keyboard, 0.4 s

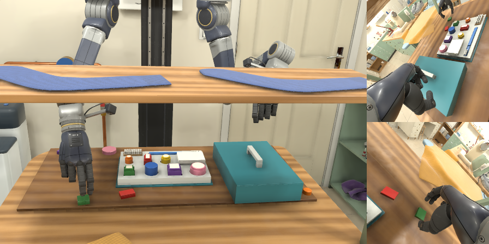R -237 479 787, 0 100 1, 34 0 -94, 52, tips 15 13 125, 24 80 125, 6 80 125, -10 40 66, -21 39 60. L 258 389 1049, 0 100 0, 48 0 88, 11, tips 18 -28 107, 17 -66 108, 6 -44 74, -10 -40 66, -21 -39 60. Base. Camera 541, 1 35 93, 100 -4 0

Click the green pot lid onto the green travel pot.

R> a6 f11 s4
